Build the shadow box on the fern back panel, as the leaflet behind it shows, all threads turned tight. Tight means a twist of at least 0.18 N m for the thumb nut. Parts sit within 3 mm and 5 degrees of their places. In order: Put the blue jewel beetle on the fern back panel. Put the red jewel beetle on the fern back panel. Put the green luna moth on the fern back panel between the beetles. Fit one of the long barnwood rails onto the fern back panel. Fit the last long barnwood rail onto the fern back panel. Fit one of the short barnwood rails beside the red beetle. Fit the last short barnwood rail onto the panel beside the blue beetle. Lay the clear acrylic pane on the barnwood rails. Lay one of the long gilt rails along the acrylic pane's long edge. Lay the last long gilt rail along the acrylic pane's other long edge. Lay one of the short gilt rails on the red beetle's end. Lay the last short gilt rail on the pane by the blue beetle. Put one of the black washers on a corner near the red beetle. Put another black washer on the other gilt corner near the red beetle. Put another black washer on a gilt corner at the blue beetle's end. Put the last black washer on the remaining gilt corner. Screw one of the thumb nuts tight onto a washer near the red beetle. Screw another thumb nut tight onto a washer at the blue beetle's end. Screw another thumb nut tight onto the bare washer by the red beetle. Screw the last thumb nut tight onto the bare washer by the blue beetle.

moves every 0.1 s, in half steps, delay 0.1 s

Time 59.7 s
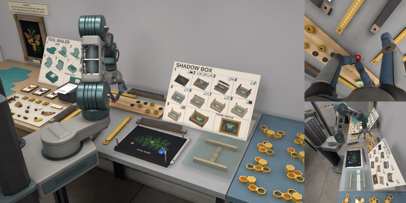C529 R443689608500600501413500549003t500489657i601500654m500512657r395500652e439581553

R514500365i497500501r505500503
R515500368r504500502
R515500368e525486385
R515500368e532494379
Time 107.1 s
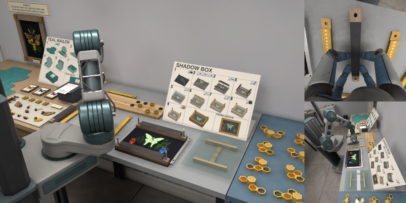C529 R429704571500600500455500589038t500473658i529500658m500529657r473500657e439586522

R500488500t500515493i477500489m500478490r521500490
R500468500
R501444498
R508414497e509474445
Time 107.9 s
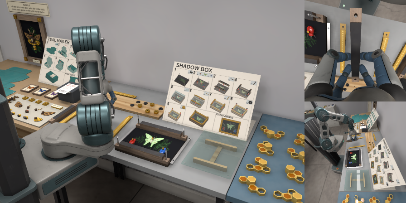C529 R441680566500600500455500589033t500475657i527500657m500527657r474500656e444578504

R621494448500516500500
R615506450498522499500
R602512455498524499500
R566526471498518499500
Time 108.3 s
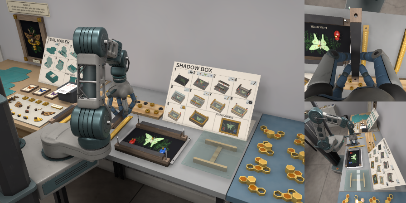C529 R462680556500600500466500594033t500475657i527500657m500527657r474500656e448577497

R529536486
R507528499
R502510501501502498500
hold
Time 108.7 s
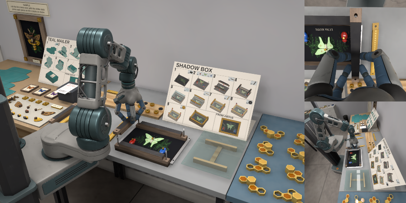C529 R469686554500600500471500596033t500475657i527500657m500527657r474500656e451579498

hold
hold
hold
R500508500
R502516501
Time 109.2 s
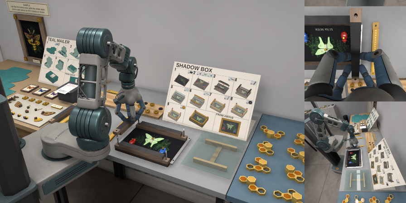C529 R469686554500600500472500596033t500475657i527500657m500527657r474500656e450578498

R502518501
R500514500
R498508499
hold
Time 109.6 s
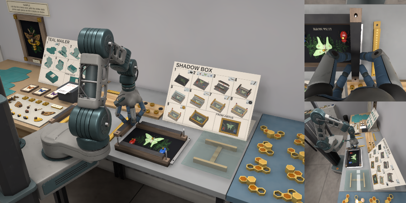C529 R469689554500600500472500596033t500475656i527500657m500527657r474500656e451579500

hold
R500494500
R501484498
R500484500
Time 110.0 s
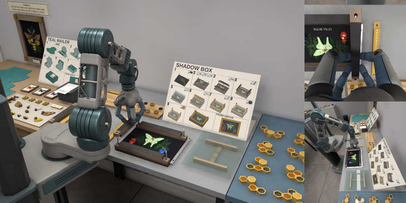C529 R469688554500600500472500596033t500475656i527500657m500527657r474500656e451579500

hold
hold
R500500500
hold
R500506500
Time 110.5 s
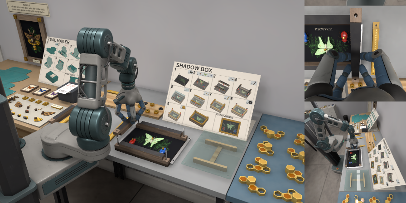C529 R469687554500600500472500596033t500475656i527500657m500527657r474500656e451579499

R500514500
R500516500500498500500t500513495i479499490m501480490r519499491
R500512500i479499490m501480490r519499491e498508504
R500506500i479499489m501480490r519499490
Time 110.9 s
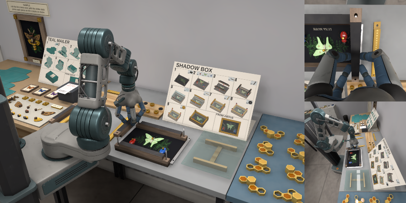C529 R469689554500600500471500596033t500475657i527500657m500527656r474500656e451579500

Ri479499489m501480490r519499490
Ri479499489m501480490r519499490
Ri479499490m501480491r519499491
R500502500i479499490m501480491r519499491
R500516500i479499490m501480491r519499491
